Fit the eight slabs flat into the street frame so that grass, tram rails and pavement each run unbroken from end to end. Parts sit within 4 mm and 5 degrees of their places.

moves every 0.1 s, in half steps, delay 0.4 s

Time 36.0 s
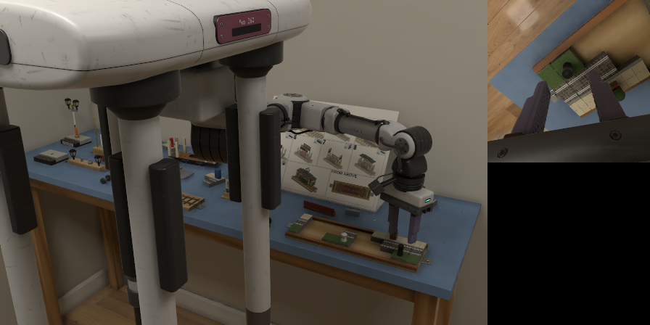C522 R592647504502600501440501580045e531590572

R534484563500422500500
R530496561500424500500
R532498563500424500500e491494505
R532500563502424500500
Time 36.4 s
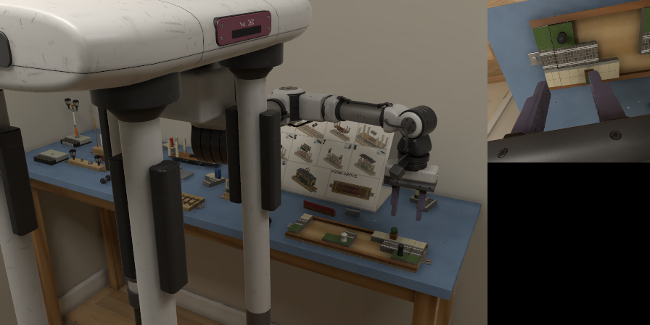C522 R595639512501600501411500546045e529586573

R531500565502424500500
R532500563500424500500
R533502565500424500500
R534502563500424500500e504496499
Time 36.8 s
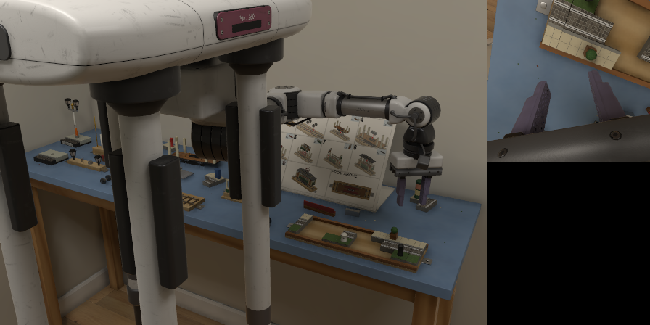C522 R602637524500600501400501494045e526585574

R534502563502424498500
R532500563502424498500
R532500563500424498500
R532502563500424500500e513498494
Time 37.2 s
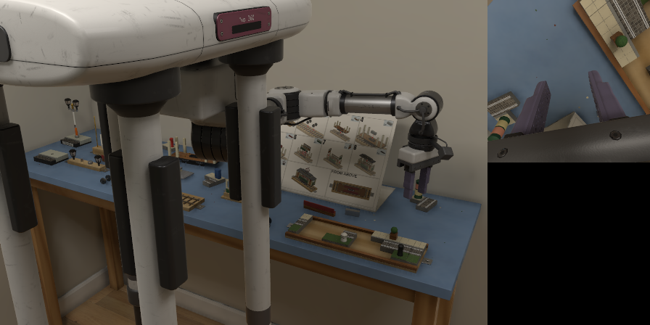C522 R609637539499600501421500439045e526585574

R534502563500422500500e515494492
R534502563500422500500
R532502563500424498500
R532502563502424498500
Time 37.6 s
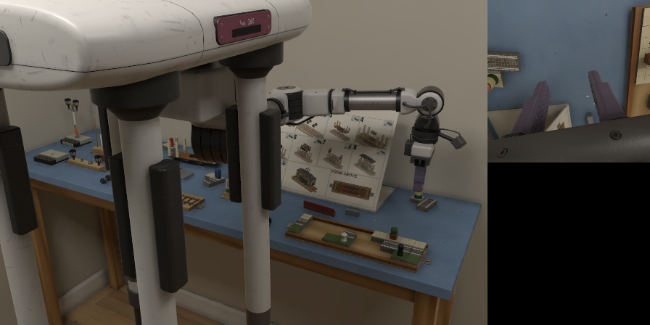C522 R615638552500600500462500407045e528585574

R534502563502424500500
R534502563502424500500e533492480
R532502563500426498500e535492481
R530500559502430498500e533490478
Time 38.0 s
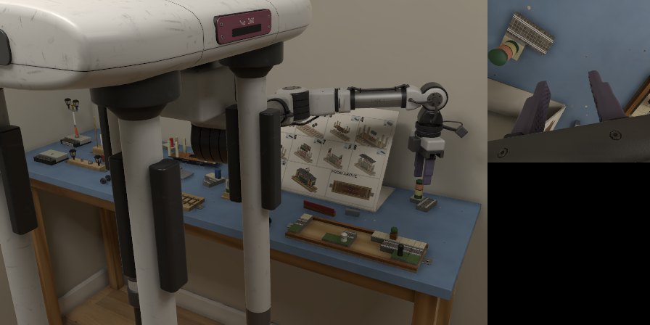C522 R621638564499600500515500401045e531585572

R519500539500454498500
hold
R502498502
hold
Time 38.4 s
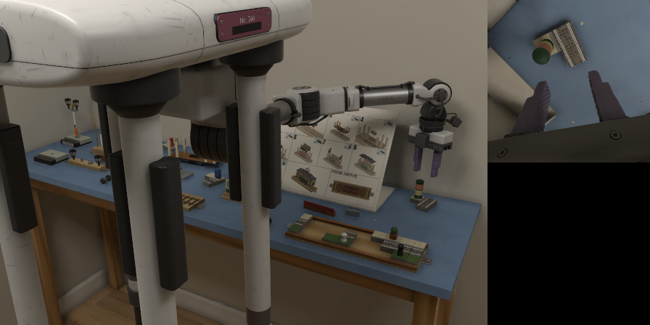C522 R628638577499600500562500422045e537584568

hold
hold
R494512517500474500500
R490526531500450500500
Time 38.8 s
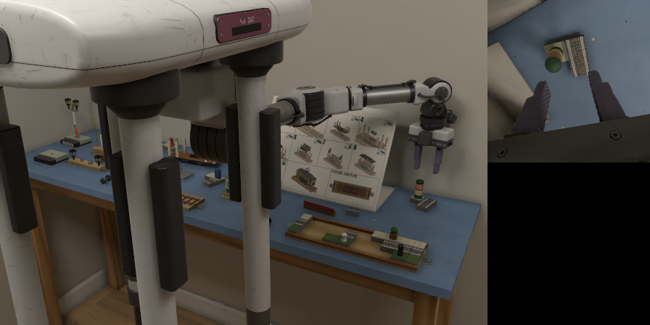C522 R629639580500600500573500431045e540584566

R489540533500436500500
R496550518500438500500
R499558508500450502500
R500562502500466500490e505526497
R500556500502484500500
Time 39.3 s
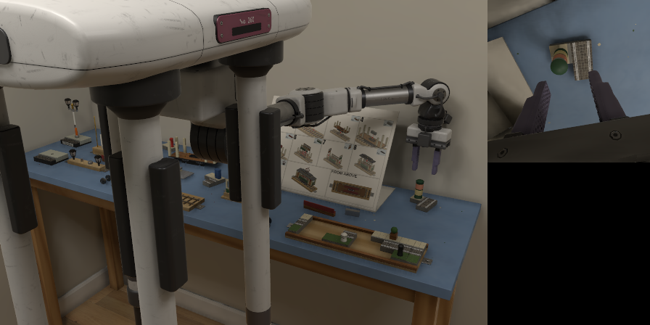C522 R629640582500600500580500439045e540585566

R500544500
R500526500500500500500
hold
hold
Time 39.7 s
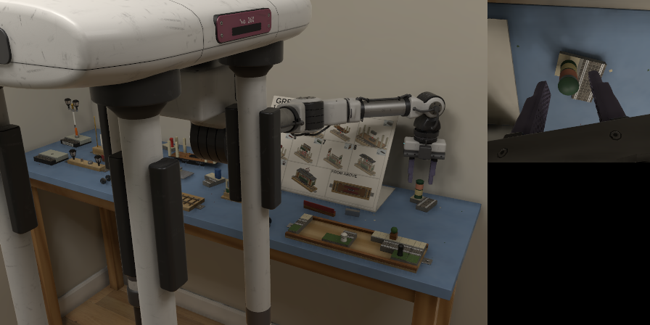C522 R628652586500600500597500475045e540591565

hold
hold
hold
R500500500500500500465
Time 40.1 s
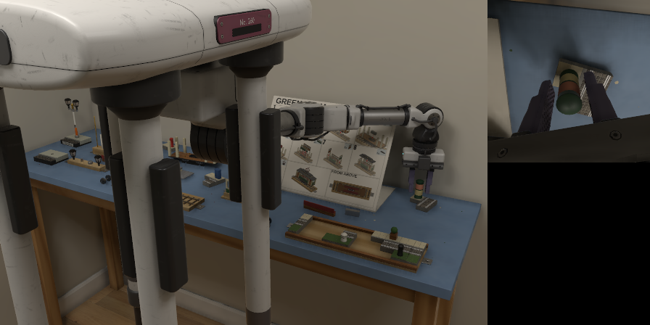C522 R628658586500600500598500478035e540594565

hold
hold
hold
hold
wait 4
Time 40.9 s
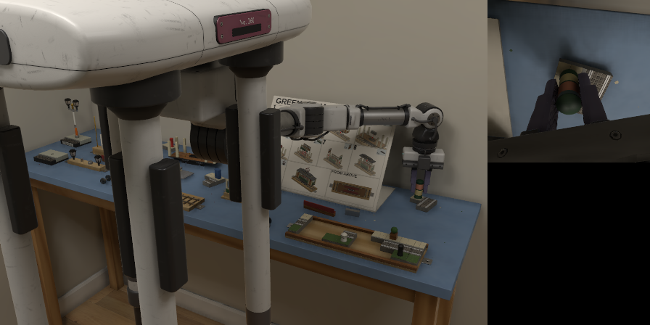C522 R628658586500600500597500478023e540594565

hold
R500462500
R500424498
R496394497500508500500e492444511
R485394490500520500500
R461406474500536500500
R434426454500546500500
R408452439500554502500e406486550
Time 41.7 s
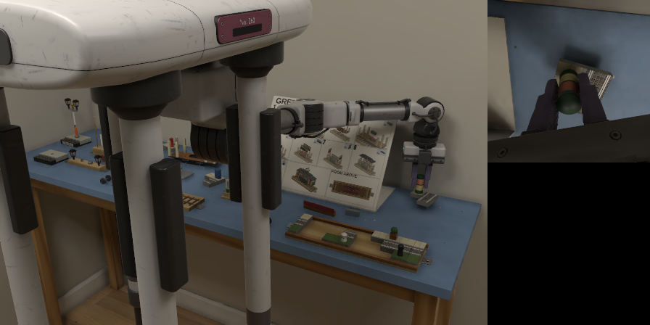C522 R628654586500600500597500478022e540591566

R395472427498558502500e403496545
R388490422498560502500e400508539
R386498421498560502500e403516531
R386502421498560502500e408516524
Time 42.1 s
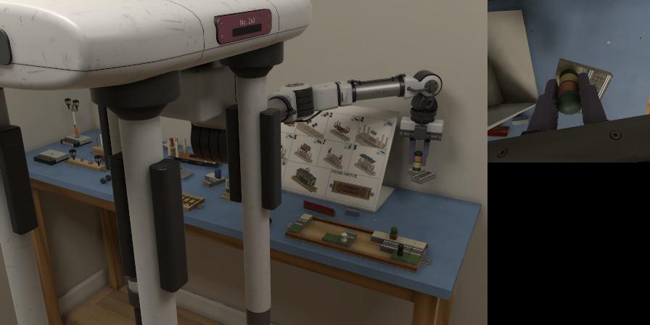C522 R623634582500600501592500462022e531582572

R386504421497558504500e413510518
R388506422498558502500e413484514
R388514422498558502500e416478510
R397526427498556502500
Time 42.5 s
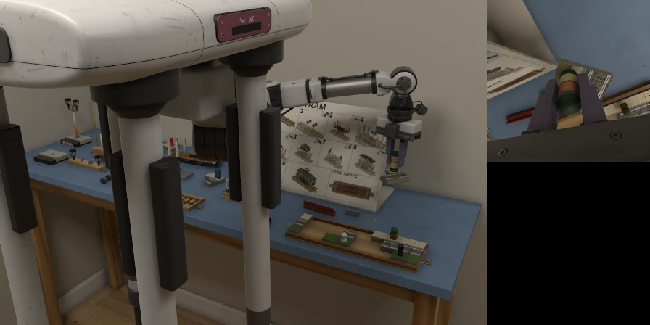C522 R603628568501600501571500429022e511583580

R412540437498552502500
R434558454498544502500
R456570470498536502500e468534498
R478580483498522502500
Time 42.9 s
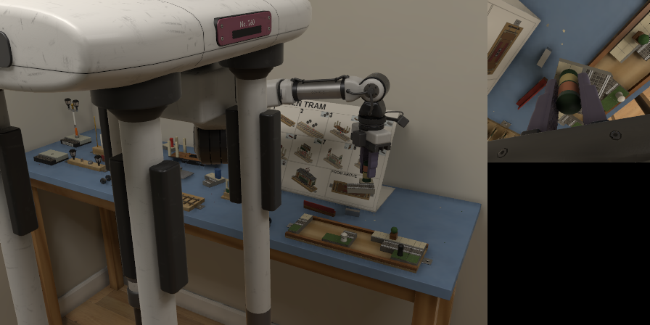C522 R578629551501600501533501405022e494581583

R493578493
R498550498
R500520500
hold
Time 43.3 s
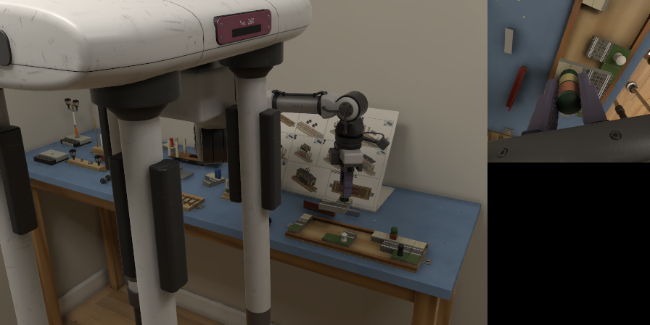C522 R564638542500600500505500400022e484587583

hold
R500502502
R499506504502500498500
R499510504
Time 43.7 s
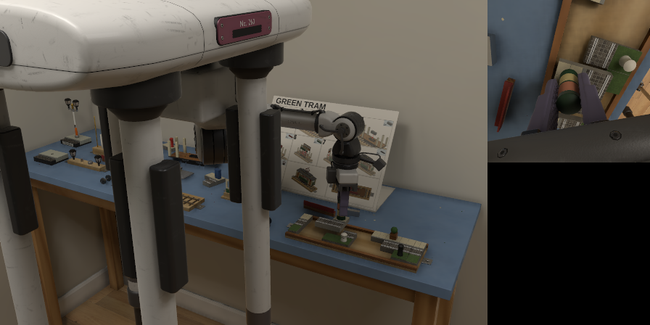C522 R563650540500600500498500400022e483592582

R500510502502500498500
R500510502
R500510500
R500512500
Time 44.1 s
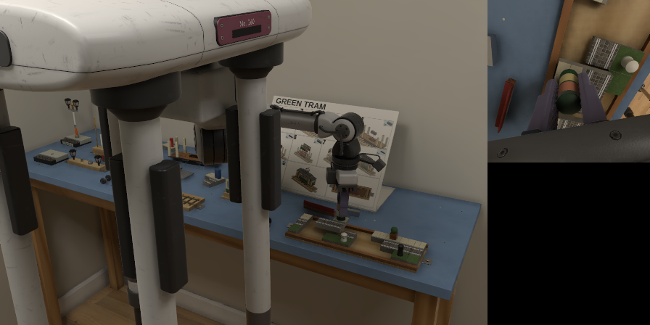C522 R563651541500600500498500400022e483593582

R500512500
R500512500
R500510500
R500508500
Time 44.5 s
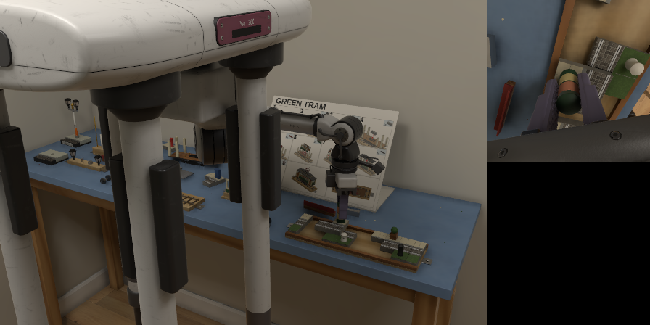C522 R563653541501600501498501400022e482594582

hold
R500502500
hold
hold
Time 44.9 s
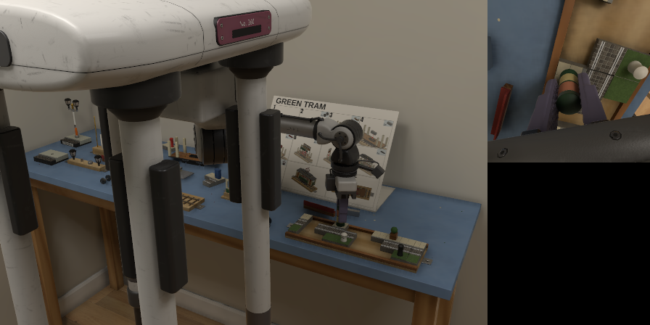C522 R563655541501600501498501400022e482595582

R500502500500500500511
hold
hold
hold
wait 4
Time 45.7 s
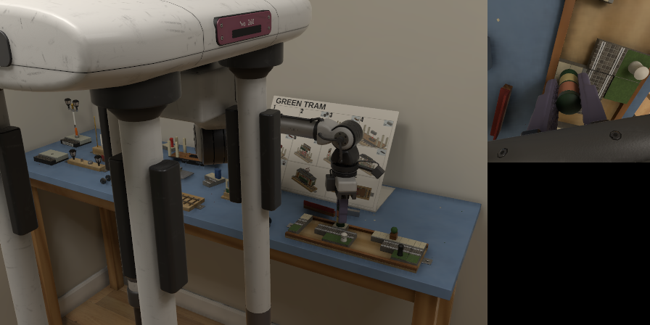C522 R563656541501600501498501400023e482595582

R500464500
R498426502500500500503e501458504
R484408516502506500500
R465418535500512500500
R439446562500520500500
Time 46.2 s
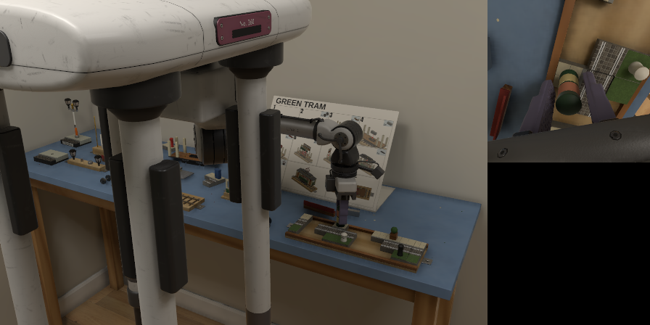C522 R563656541501600501498501400033e482595582

R418470581498524500500
R404490592498526502500e366492465
R402496595498524502500
R404500596500526500500
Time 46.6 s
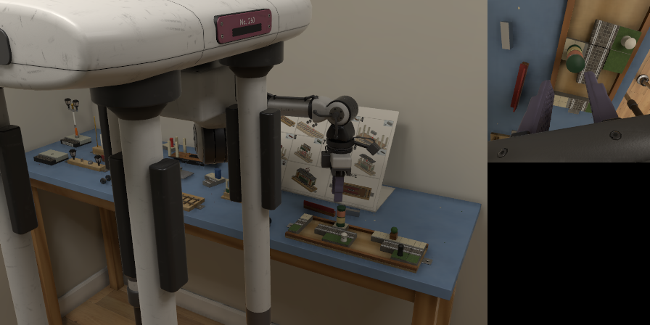C522 R560641544501600501494502400036e478587582

R404502596500526500500e395502445
R404504596500526500500e411496445
R404504596500526500500
R404504596500526500500
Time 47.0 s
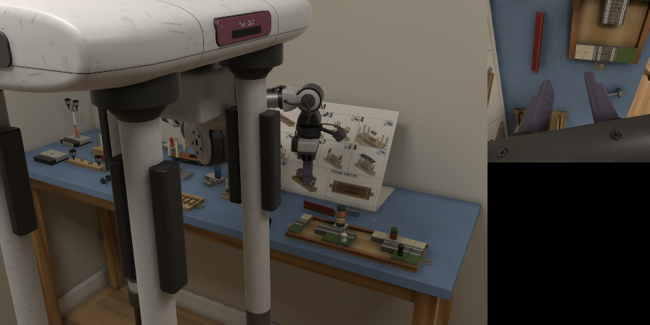C522 R540637564501600500476500403036e453585576

R402502597502526500500e442498452
R402502595502526502500e453492459
R404502596502528502500e464492467
R404502596500528500500e475500474
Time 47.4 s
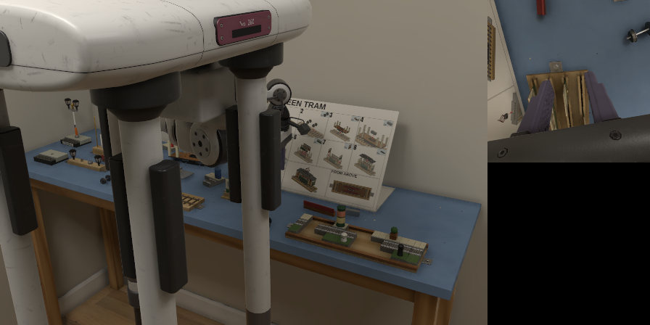C522 R520637583501600500459500409036e433586565

R404502598500526500500e479496479
R404502596500526500500e486494486
R406502596502526500500e495494495
R413500589502524500500e502490502
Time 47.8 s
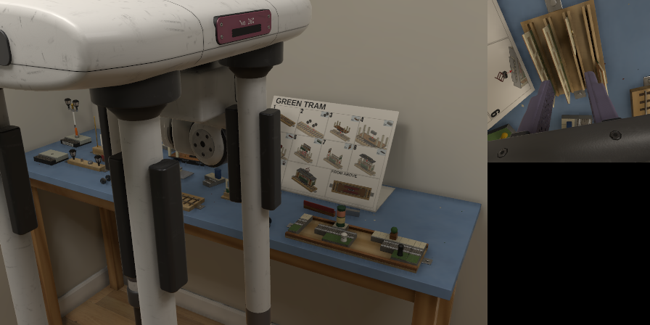C522 R503638600500600500445500417036e424586557

R425502574502520500500
R457500547502514500500
R485502520
hold
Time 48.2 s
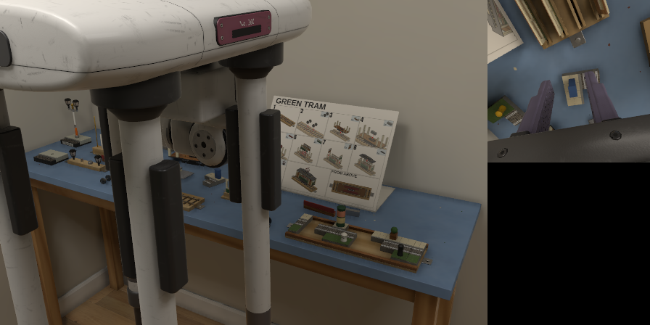C522 R481638621501600500429500429036e421585554

hold
hold
hold
R506532497500498502500
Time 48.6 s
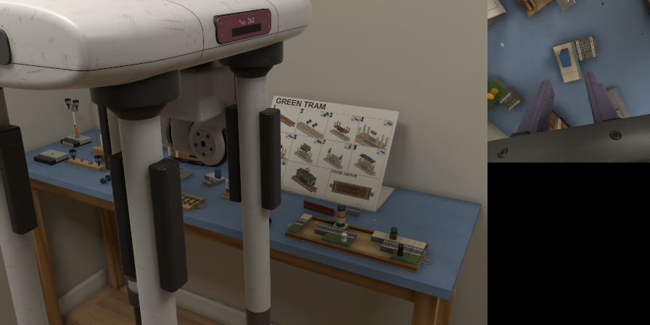C522 R473639629501600500424500435036e422584555

R511564495500496500500
R511586495498494500500
R506580499500496500490e504538499
R504570499500498500500e506530501
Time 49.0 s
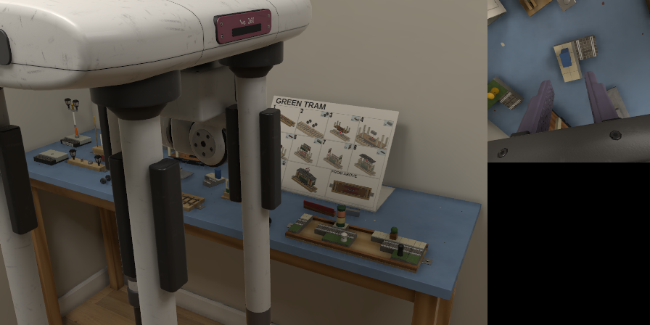C522 R473639629500600500424500435036e422584555

R502554500e502520498
R500532500e502512500
Re500508498
hold
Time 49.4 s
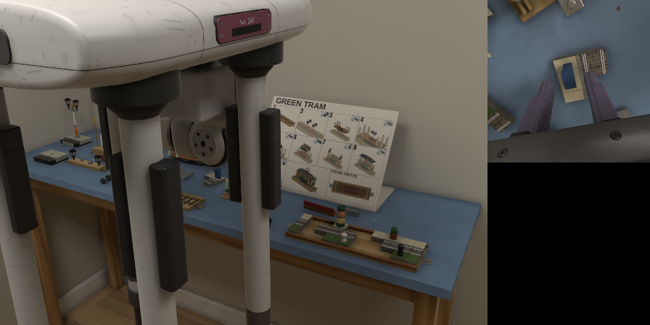C522 R475654629500600500426500433036e423592555

hold
hold
hold
hold
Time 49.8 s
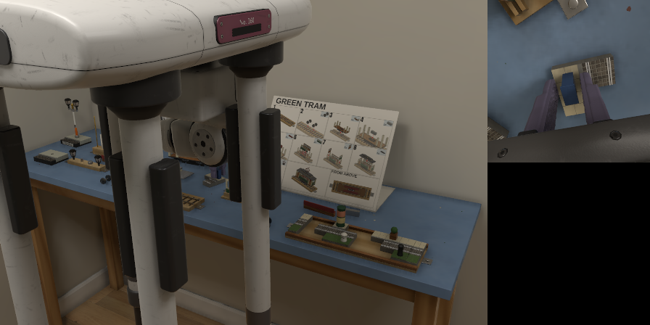C522 R475660629500600500426500433026e423595555

R500500500500500500473
hold
hold
hold
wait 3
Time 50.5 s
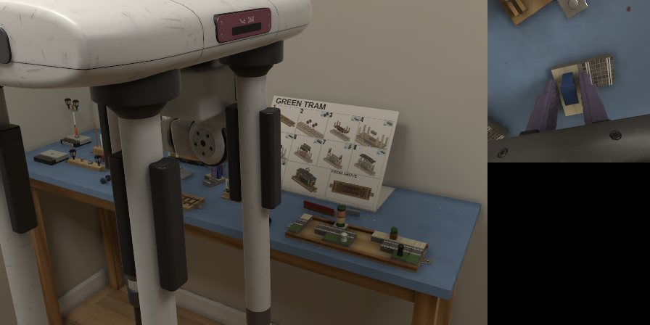C522 R475660629500600500426500433017e423595555

hold
R500460500
R500420498
R507388495500498500500e494442503
R516390484500496500500e494440501
R544406460500494502500e499452504
R570432435500494502500e498468500
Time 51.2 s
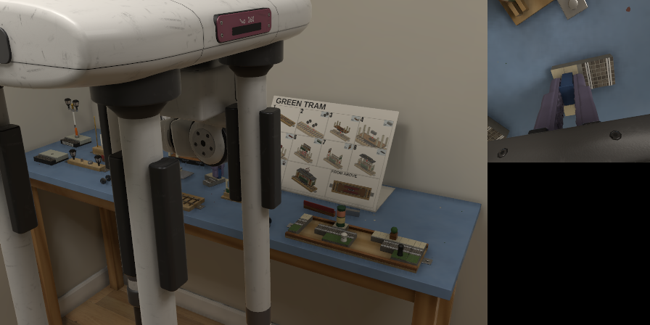C522 R475660629500600500426500433013e423595555

R591460414500494500500e502484502
R598480405498492500500e509494509
R603494401498492500500e518496519
R605500400498492500500
